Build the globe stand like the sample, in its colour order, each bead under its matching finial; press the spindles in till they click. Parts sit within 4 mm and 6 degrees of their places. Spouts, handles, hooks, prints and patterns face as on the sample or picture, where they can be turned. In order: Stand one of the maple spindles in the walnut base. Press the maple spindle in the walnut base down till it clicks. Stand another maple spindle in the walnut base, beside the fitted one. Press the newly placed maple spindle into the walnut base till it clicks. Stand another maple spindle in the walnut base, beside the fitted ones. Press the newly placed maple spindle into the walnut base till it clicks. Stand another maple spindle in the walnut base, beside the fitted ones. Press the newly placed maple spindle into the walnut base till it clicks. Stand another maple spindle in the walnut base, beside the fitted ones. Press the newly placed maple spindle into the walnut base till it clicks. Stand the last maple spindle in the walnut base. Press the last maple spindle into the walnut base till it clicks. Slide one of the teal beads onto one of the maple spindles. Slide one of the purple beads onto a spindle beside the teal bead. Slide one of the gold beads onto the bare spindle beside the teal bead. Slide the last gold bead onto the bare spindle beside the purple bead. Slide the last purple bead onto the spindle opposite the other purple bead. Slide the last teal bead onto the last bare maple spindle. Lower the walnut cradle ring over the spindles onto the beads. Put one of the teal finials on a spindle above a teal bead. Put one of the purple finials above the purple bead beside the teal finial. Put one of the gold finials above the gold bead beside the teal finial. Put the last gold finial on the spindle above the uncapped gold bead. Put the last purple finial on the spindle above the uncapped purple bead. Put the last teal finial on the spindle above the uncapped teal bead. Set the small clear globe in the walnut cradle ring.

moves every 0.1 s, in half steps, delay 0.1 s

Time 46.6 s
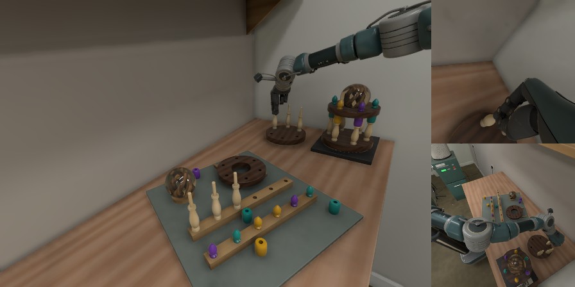C526 R561576476499600502509498600000t513540623i522544624m506546622r490541557l479541552e614505392

R503538493m500498500r500502499l500501499
hold
hold
R502522492t502510497i500501500m500501500l500500501
R501508494t502499499i501511503m501511502r500498503l501498503
R500500496t501486501i502521503m501523503r500499505l501498506
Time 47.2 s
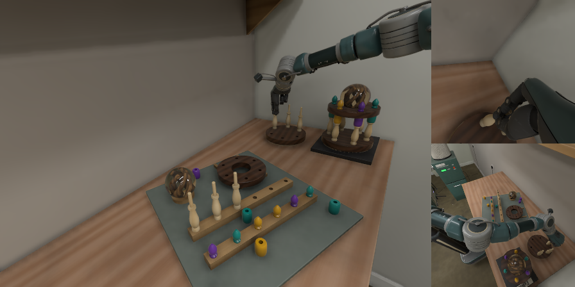C526 R561576476500600501509499600000t513540623i523544623m506547623r490543556l478542551e614505392

R502492496t502481501i501528502m500520502r500498506l501498507
R506478496i501527499m500523502
R503460495i500522498m500512500r500500502l500499503
R501442494i500506499m500505500r500500502
R498436490i500499501r500500502l500500501e509472500
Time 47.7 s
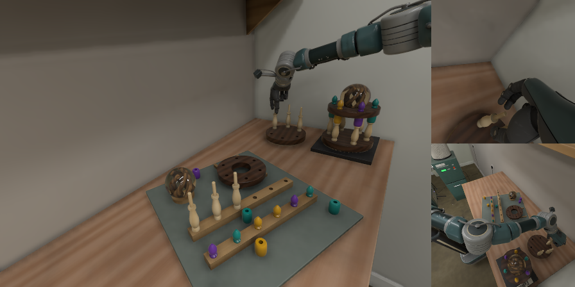C526 R561571476501600500509500600039t515521624i524576624m506575625r490541563l479539559e616503393

R491436476r500500502e510468502
R483438461500496500500r500500502
R476460443500484500500
R471484429500470500500
R463502413500464500500
